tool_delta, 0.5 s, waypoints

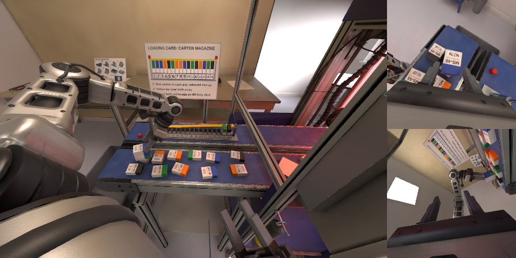R 90 317 111, -41 -26 88, -47 88 4, 57. L -202 388 393, -61 76 -20, -31 0 95, 56. Base. Head 36 38. Camera 1372, 0 61 79, 100 0 0

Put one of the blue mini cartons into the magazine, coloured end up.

R500500500 L496500511499500501500 B500500500 E500500
